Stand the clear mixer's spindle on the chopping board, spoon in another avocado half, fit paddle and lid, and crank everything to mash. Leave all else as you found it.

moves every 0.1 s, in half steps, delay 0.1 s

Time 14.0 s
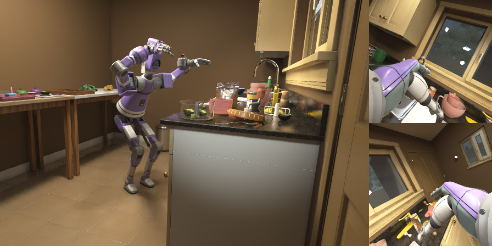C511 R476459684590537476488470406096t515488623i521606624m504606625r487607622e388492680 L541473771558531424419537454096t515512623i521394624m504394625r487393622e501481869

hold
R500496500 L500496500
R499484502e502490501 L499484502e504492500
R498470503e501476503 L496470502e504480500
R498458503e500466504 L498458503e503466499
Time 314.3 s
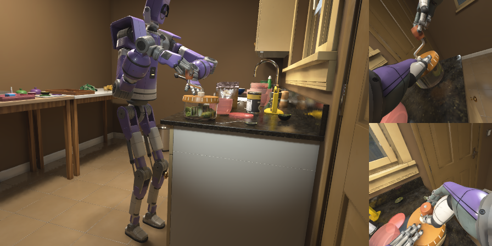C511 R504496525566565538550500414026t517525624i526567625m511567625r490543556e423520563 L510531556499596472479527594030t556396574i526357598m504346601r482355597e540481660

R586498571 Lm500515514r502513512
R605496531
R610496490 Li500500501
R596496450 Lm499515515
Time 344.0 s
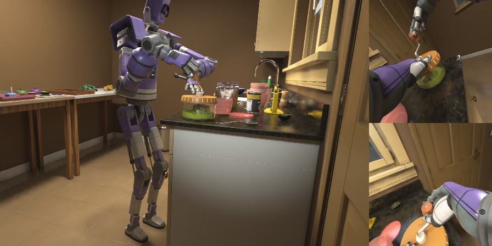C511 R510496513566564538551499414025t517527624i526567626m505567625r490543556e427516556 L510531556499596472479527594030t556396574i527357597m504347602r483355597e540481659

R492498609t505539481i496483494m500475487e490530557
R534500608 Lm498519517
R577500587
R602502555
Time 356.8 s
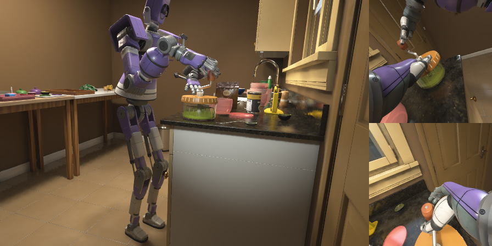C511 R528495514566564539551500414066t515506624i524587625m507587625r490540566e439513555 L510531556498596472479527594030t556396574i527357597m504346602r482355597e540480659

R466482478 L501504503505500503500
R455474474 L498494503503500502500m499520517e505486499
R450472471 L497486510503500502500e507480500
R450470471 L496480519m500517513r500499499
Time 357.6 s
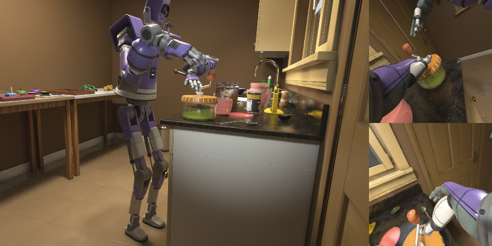C511 R511486504566564539551500414080t515500624i524594625m507594625r490540566e432508547 L509525562499596471479528594020t556396574i527357597m503367620r482357599e543477664

R460478477 L486480564m501484487
R472486484 L487482562m500486488e511488545
R484494491 L489486551m500491491e508488537
L491488539m500494494
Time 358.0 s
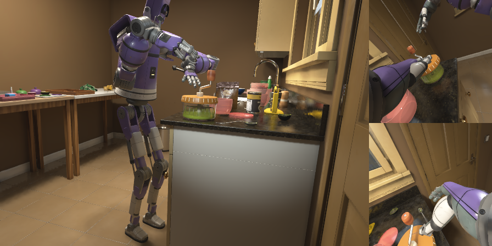C511 R503481500566564539551500414080t515499624i524594625m507594625r490540566e429505543 L506520574498596471479528594027t556396574i527357597m504353608r482355598e545476673

L495496520m500496496
hold
hold
hold
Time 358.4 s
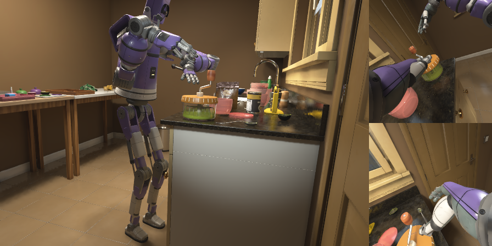C511 R502480499566564539551500414080t515499624i524594625m507594625r490540566e428505543 L505518580498596472479527594030t556396574i527357597m504347602r482355598e546475677

hold
hold
L500500500
hold
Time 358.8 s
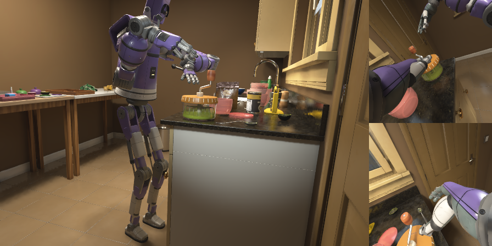C511 R502480499566564539551500414080t515499624i524594625m507594625r490540566e428505543 L505518580498596472479527594030t556396574i527357597m504346602r482355598e546474677

R502502501
hold
R500502500
hold
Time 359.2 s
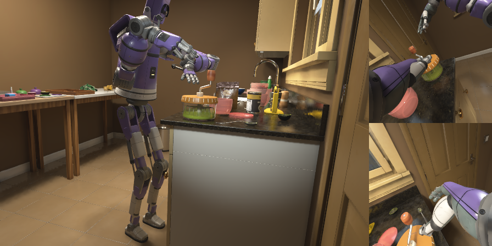C511 R503481499566564539551500414080t515500624i524594625m507594625r490540566e428505543 L505518580498596472479527594030t556396574i527357597m504346602r482355598e546474677

hold
hold
hold
hold
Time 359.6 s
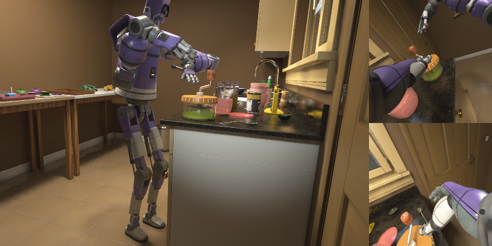C511 R502481499566564539551500414080t515500624i524594625m507594625r490540566e428505543 L505518580498596472479527594030t556396574i527357597m504346602r482355598e546474677

hold
hold
hold
hold
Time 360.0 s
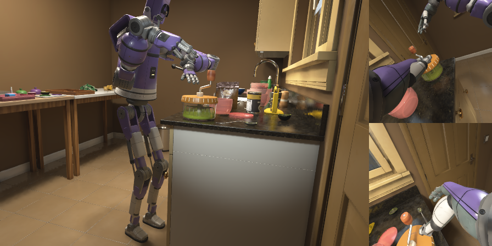C511 R502481499566564539551500414080t515499624i524594625m507594625r490540566e428505543 L505518580498596472479527594030t556396574i527357597m504346602r482355598e546474677

hold
hold
hold
hold
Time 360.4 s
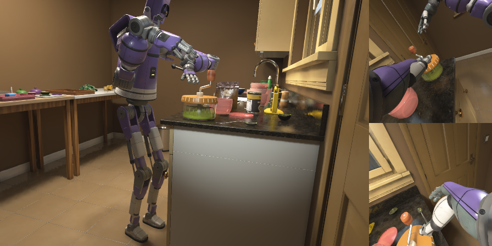C511 R502481499566564539551500414080t515499624i524594625m507594625r490540566e428505543 L505518580498596472479527594030t556396574i527357597m504346602r482355598e546474677

hold
hold
hold
hold
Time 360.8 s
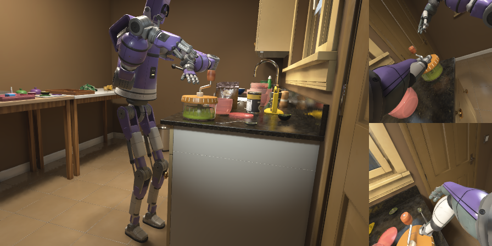C511 R502481499566564539551500414080t515499624i524594625m507594625r490540566e428505543 L505518580498596472479527594030t556396574i527357597m504346602r482355598e546474677

done
